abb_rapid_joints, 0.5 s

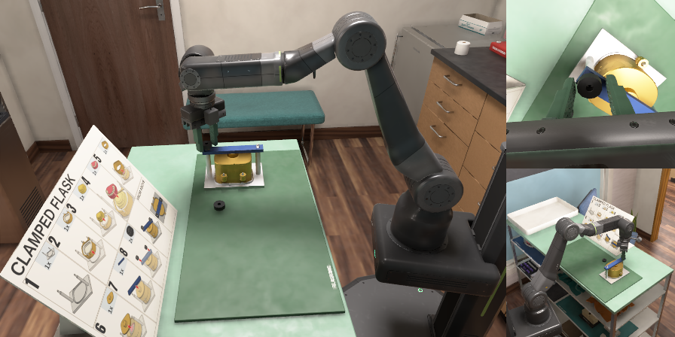R joints -7 40 54 0 87 -137, 658 11 125, 0 0 -100, -59 -81 0, 38. Torso joints 329. Base. Camera 353 864 652, 17 -81 -56, -98 -19 -2
MoveAbsJ [-7.3,39.8,53.7,-0.2,86.5,-136.6], vmax, fine, tool0;
g_MoveTo 38.2;
Set_torso [328.6];
Set_base [0.0,0.0,0.0];

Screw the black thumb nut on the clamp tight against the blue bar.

MoveAbsJ [-7.5,39.6,54.2,-0.4,85.9,-136.4], vmax, fine, tool0;
g_MoveTo 0.2;
Set_base [0.1,0.2,0.0];
